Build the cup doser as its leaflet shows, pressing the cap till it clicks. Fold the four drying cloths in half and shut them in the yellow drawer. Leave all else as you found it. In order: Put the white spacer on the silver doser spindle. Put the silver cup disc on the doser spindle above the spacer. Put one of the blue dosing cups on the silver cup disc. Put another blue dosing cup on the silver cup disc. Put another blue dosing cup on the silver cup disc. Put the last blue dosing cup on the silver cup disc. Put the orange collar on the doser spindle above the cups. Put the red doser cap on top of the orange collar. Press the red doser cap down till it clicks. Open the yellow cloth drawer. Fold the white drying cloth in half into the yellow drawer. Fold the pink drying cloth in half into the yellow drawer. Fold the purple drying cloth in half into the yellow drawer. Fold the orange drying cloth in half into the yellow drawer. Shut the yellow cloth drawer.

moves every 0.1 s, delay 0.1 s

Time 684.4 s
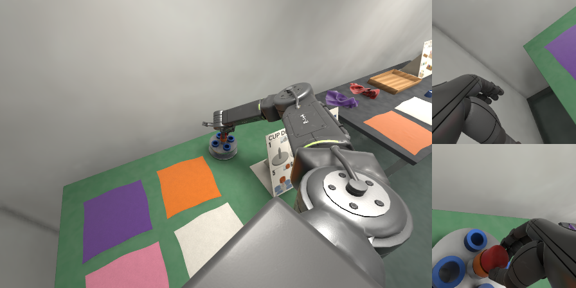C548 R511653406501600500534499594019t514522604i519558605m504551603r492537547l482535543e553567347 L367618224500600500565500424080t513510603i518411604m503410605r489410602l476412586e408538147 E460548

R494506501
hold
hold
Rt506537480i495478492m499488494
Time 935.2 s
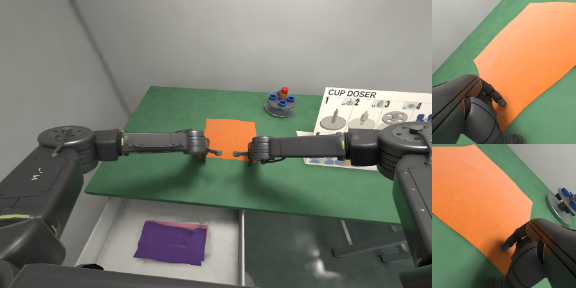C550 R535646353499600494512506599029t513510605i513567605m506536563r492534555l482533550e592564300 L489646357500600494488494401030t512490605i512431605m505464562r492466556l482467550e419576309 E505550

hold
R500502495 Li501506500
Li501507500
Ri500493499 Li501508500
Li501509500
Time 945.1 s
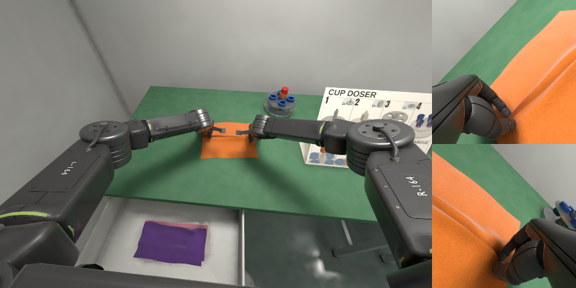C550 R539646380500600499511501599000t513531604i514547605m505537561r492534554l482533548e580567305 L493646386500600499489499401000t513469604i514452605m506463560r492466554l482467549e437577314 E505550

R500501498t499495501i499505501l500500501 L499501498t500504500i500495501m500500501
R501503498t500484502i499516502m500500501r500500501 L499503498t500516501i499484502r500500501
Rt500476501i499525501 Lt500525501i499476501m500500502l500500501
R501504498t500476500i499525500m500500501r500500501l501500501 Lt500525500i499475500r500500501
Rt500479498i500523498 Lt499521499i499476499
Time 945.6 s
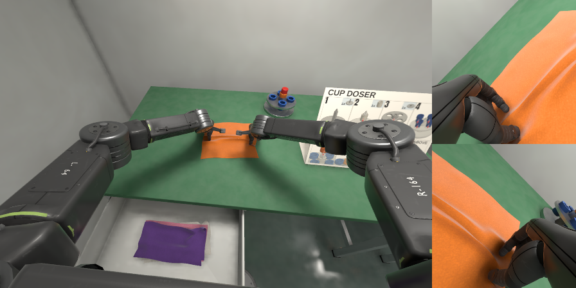C550 R539646381500600500511500599014t513520605i513557606m505537562r492534554l482533549e580567305 L493646387500600500489500401013t513480605i513444606m506463562r492466554l482467549e437577315 E505550

Rt500484498i500520498 Lt499515498i500481498
Rt500483498i500520498 L500503500t499515498i500483498
Rt499484498i500510498 Lt499515498i500481498
Rt499485498i499497500 Lt499513498i500488498
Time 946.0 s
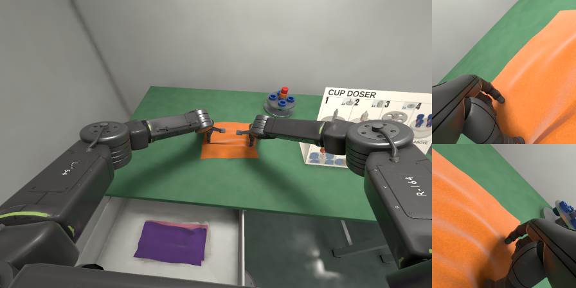C550 R540646381500600499511501599040t513507604i513583604m505537562r492534555l482533550e580567305 L493646387500600500489500401040t513495604i513421604m506463562r492466555l482467550e437577314 E505550

Rt500486499i500492502 Li500504501
Rt500490500 Li500509502
Rt500508501i500486502l500500499 Lt500499501i500511502
R499502497t501519501i501480501m500500497r500500498l500500498 Lt501486502i501517502m500500498r500500499l501500499
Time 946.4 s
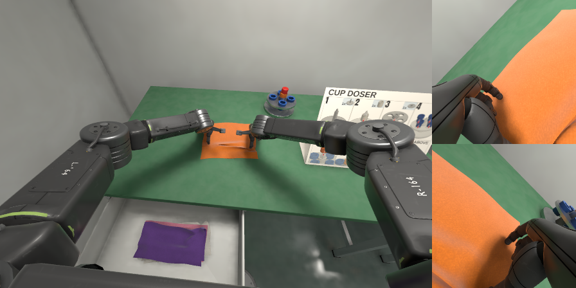C550 R540646381500600500511500599048t513499604i513581604m505537562r492534555l482533550e580567305 L493646386500600499489499401050t512503603i513417604m506463562r492466555l482467550e437577314 E505550

Rt501523499i502477499 Lt501477501i501523501m500500497r500500498l501500498
R500502498t501519499i502480499r500500498l501500498 Lt501479500i501522500
Rt501513498i501486498m500500497r500500498l501500498 L500502499t501483499i501518499m500500497r500500498l501500498
Rt500508499r500500498 Lt500490498i501514498r500500498l500500498
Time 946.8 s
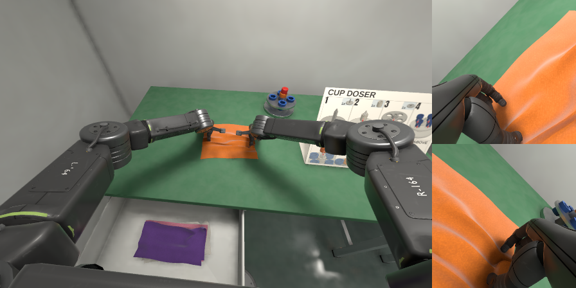C550 R539646381500600500511500599019t513518604i514562605m505537559r492534553l483533548e580567305 L493646387500600500489500401023t513484605i513432606m506463560r492466553l482467548e437577315 E505550

Rt500503499i500494499m500500497r500500498l500500498 Lm500500497r500500498
Rt500500501i500496500m500500498r500500498l500500498 Lt500499500i501510499r500500498l500500498
Rt500498500i500497500l500501499 Li501507499m500500497r500500498
Rt500498501r500501499 Lt500502501i500505500r500499498l500499499
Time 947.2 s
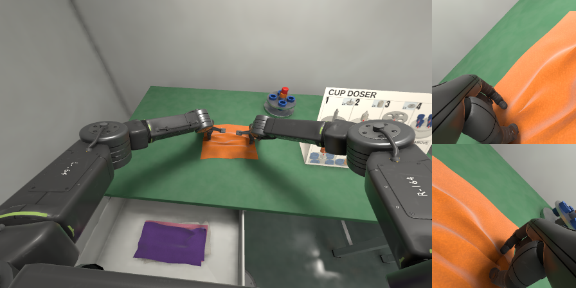C550 R539646381500600500511500599014t513523604i513561605m505537556r492534550l482533545e580567305 L493646387500600500489500401014t513477603i513438605m506463556r492466551l482467546e437577314 E505550

Ri500497500m500500502r500501501l500501501 Lm499500500r500499500
Rt500498500r500500502l500500502 Li500504500m500500502l500500501
Rt500498500i500498500m500500503 Lt500501500m500500503r500500502l500501502
R500500498r500499502l500499502 L499500498m500500503r500501502
R500498498m500500502 L499497498t500501500m500500503r500501502l500500502
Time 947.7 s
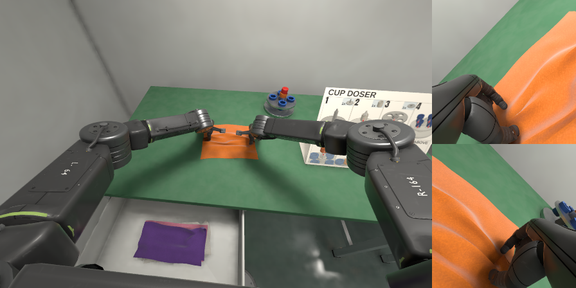C550 R539646381500600500511500599016t513521604i513561605m505537558r492535552l482534547e580567305 L493646387500600500489500401015t513479604i512437606m505463557r492465551l482466546e437577314 E505550

R500495498m500500502 L499494498r500500502
R500492498r500500501l500500501 L500491498
R500491498 L500492498t500503501i500499500m500500502r500500502l500500501
Rt500494500i500505500m500500502r500500502l500500501 Lt500508501i500493500l500500501
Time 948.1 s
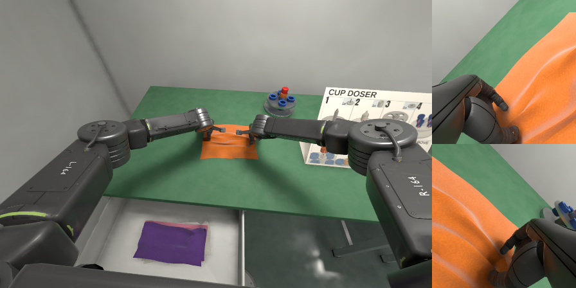C550 R539645380500600500511500599016t513520604i513560605m505537560r492534553l482533548e581566304 L493645386500600499489500401014t513479604i513441605m505463559r492466553l482467548e436576314 E505550

Rt500488500i500511500l500500501 Lt500513500i500487500m500500502r500500502l500500501
Rt500485500i500514500 Lt500513500i500487500r500500501l501501502
Rm500500501l501500501 Lm500500501
Rt500494500 Lt500505500
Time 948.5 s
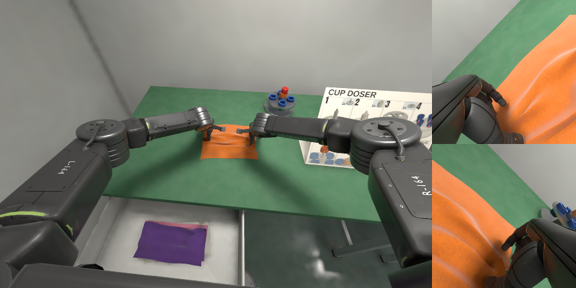C550 R539644380500600499511501599031t513510604i513570605m505537562r492534555l482533549e581566305 L493644386500600499489499401032t513491605i513429606m505463562r492466555l482467549e436576314 E505550

hold
hold
hold
R500495498t500507500i500494500 L499494497t500496500i500504500
R500491497t500512500i500489500 L499489495t500490500i500510500
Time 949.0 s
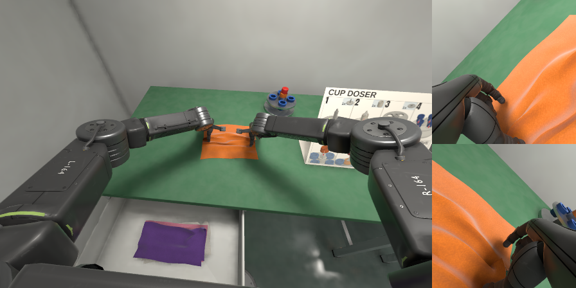C550 R539644380500600499511501599040t513503604i513575605m505537562r492534555l483533550e581566305 L493644386500600499489499401039t513496605i513426605m505463562r492466555l482468550e436576314 E505550

R500488495499500500500t500505500i500495500 L499487492499500500500t500489500i500511500
R499489492t500510500i500491500m500500498r500500499l500500499 L499489488t500497500i500504500l500500499
R498492487498500500500t500502500i500496500m500499500r500500501l499500500 L498493482498499500500i500501500
R498496482497499500500t500503500m500500501r500500501 L497497475497499501500t500498500i500501500
